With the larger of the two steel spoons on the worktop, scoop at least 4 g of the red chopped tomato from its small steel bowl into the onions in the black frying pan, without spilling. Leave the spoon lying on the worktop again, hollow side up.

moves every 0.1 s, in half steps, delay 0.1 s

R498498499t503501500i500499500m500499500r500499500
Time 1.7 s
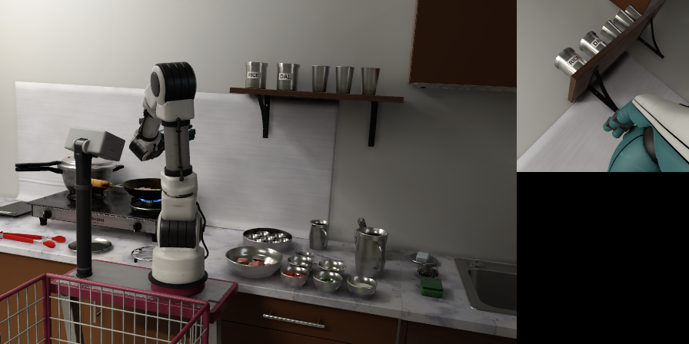C511 R429551698480498598596482520096t515488623i521606624m504606625r487607622e447507572

Rt500515501m500485500r500490501
Rt498525502i501485503m500481501r499481503
Rt498537501i501481504m499485502r499481502
Rt500530500i500481503m499482498r499481501
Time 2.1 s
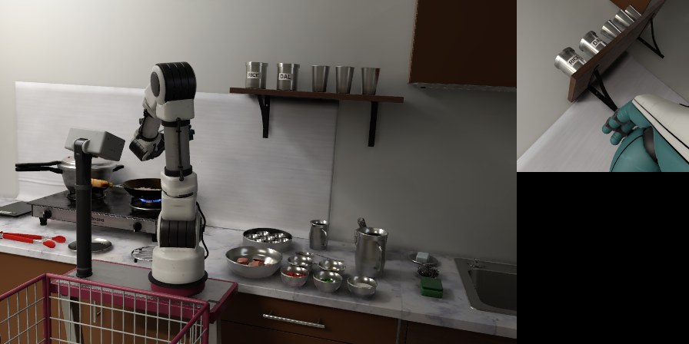C511 R429551698480498598596482520064t514512625i522593627m504589626r487590624e447507572

Ri499481501m500482497r501482499
Rm501482496r501483498
Ri500490499m501483494r501489498
Ri500495499m501484494
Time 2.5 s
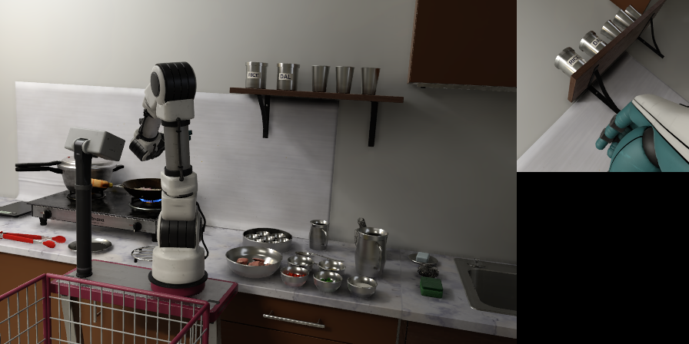C511 R429551698480498598596482520025t515531625i521574628m504567622r487569622e447507572

Ri500496498m501485492
Ri500496498m501486491
Ri500496498m500486490
Rm500487489
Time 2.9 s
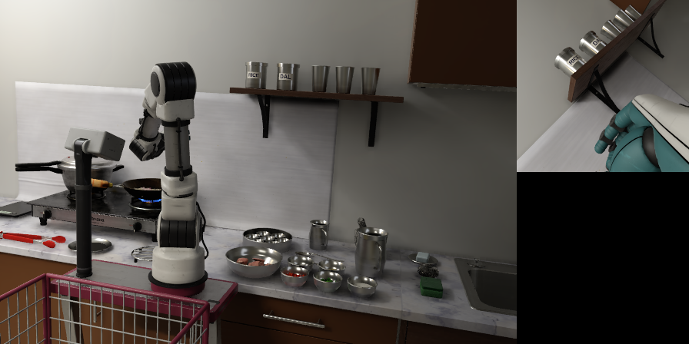C511 R429551698480498598596482520011t515531625i521568625m505546609r488568622e447507572

Ri500499500m500489489
Rm501490488
R498496496m501493489
R496494495m500496491
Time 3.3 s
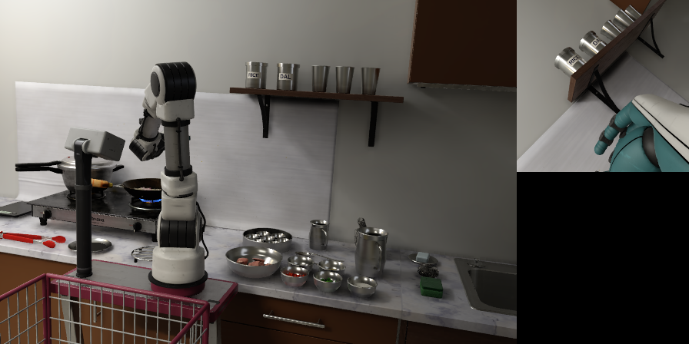C511 R429550698480498598596482520005t515531625i521567625m506535595r488568622e447507572

hold
hold
R500498500
R512502511494502498500
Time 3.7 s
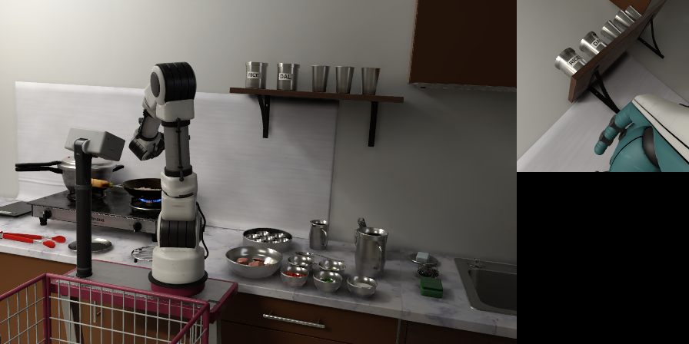C511 R429550698480498598596482520005t515531625i521567625m505534591r488568622e448507571

R528508523487504498500
R547514538478504499500
R565516547468506499500
R580516547464504498500
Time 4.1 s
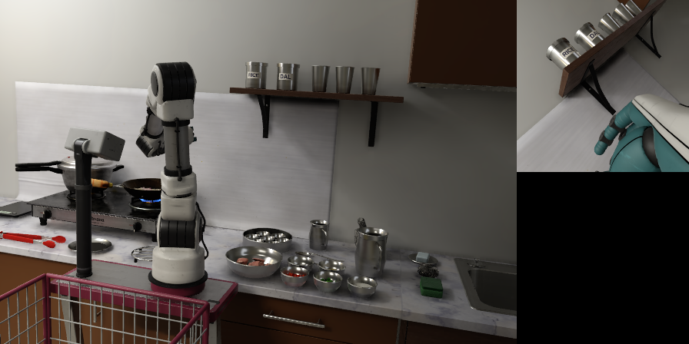C511 R439554706483513598597484519004t515531625i521567625m505534591r488568622e447507572

R586518542464502498500
R592524537462498497500
R594528528462494497500
R598534516464490498500
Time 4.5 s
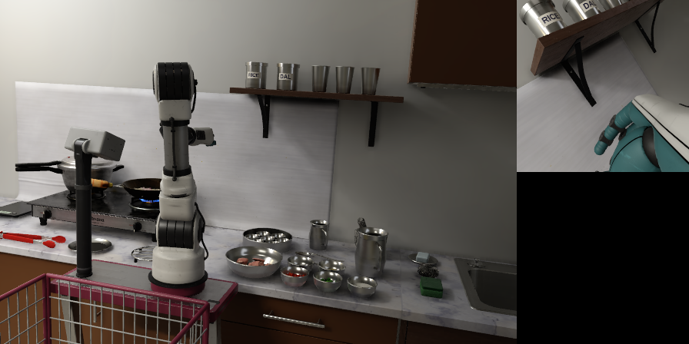C511 R460561714481541589596488525004t515531625i521567625m505534591r488568622e447507573

R598542506464488498500
R594548498465486496500
R590554490465484496500
R586558482468482496500
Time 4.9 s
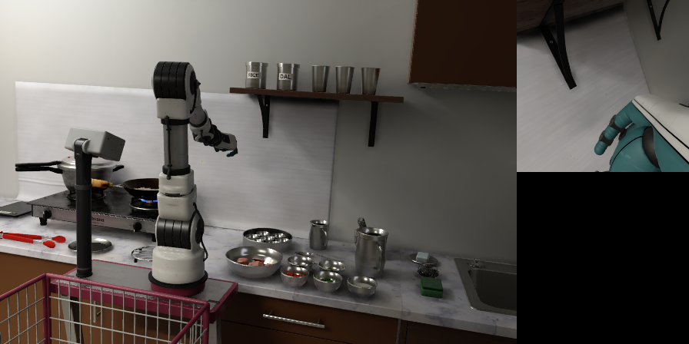C511 R477571714475559576593493536004t515531625i521567625m505534591r488568622e447506577

R583560480471480496500
R581562476472478494500e507496553
R582564474472476494500e518496559
R582562474478476493500e533498562
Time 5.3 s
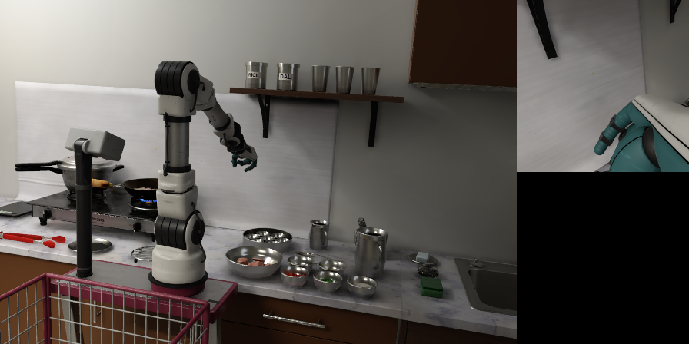C511 R494584709467574558586499551004t515531625i521567625m505534591r488568622e449505587

R584562475480472493500
R587556478483472490500
R590554480484472488500
R589552485488472486500
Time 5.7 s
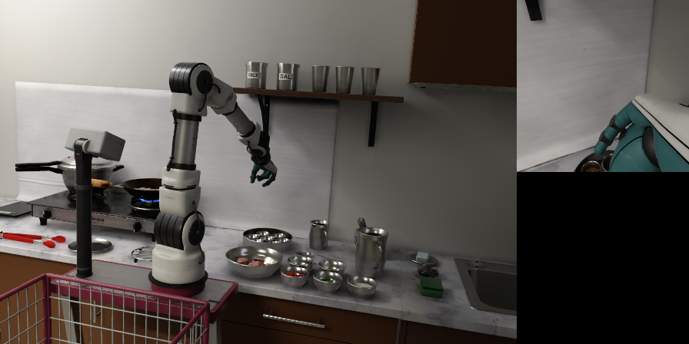C511 R514599703462584539573501569004t515531625i521567625m505534591r488568622e459506601

R592552487490470483500
R592550487492472481500
R591550489493474482500
R590552490493474480500
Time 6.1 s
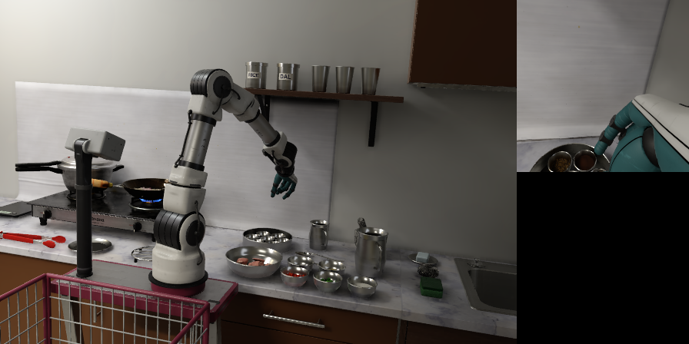C511 R531609701465589528560498580004t515531625i521567625m505534591r488568622e472510616

R589554492493474480500
R584554491491476478500
R584556491490476477500
R580558490490476477500
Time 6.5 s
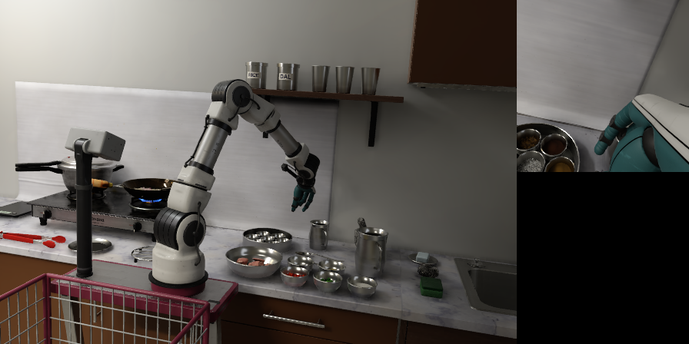C511 R552623699477596515541496591004t515531625i521567625m505534591r488568622e487517626

R577560491490476477500
R571556489488478479500
R563550490488480479500
R549540492490484483500
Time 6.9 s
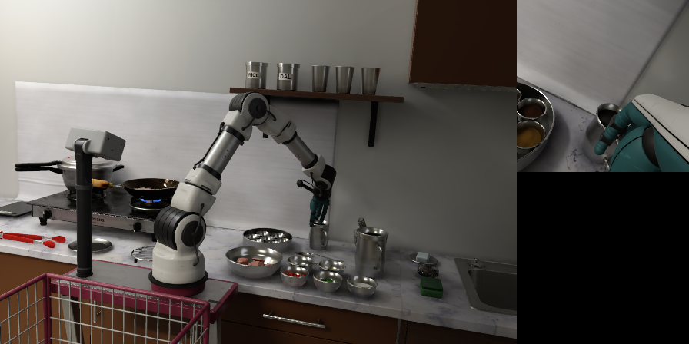C511 R567635697489599505526498597004t515531625i521567625m505534591r488568622e499526633

R532530494494488488500
R515512496498492493500
R505502496
hold
